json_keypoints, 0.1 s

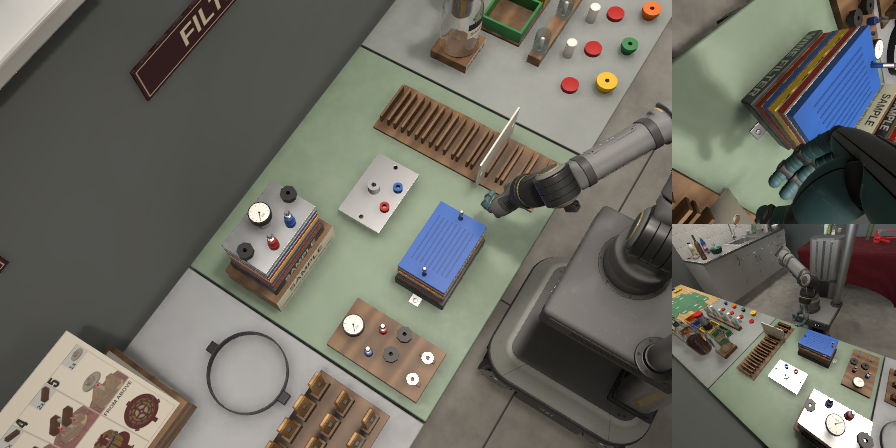R 364 58 924, 35 -62 -70, 38 78 -50, 16, tips 13 25 105, 18 54 105, 3 54 105. Base. Camera 220 682 2215, 28 -28 -92, -83 -56 -8
{"arm": {"points": [321.2, 131.9, 1008.4, 356.8, 43.6, 933.2, 370.6, 71.8, 915.2], "thumb": [12.9, 24.8, 104.6], "index": [18.0, 53.7, 105.2], "middle": [3.1, 53.5, 105.3]}, "base": [0.0, 0.0, 0.000]}

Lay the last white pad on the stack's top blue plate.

{"arm": {"points": [351.4, 91.9, 1026.7, 364.7, 21.0, 929.1, 387.8, 47.3, 919.8], "thumb": [12.9, 25.2, 104.7], "index": [18.0, 53.8, 105.2], "middle": [3.1, 54.1, 105.2]}, "base": [-0.1, 0.1, 0.000]}
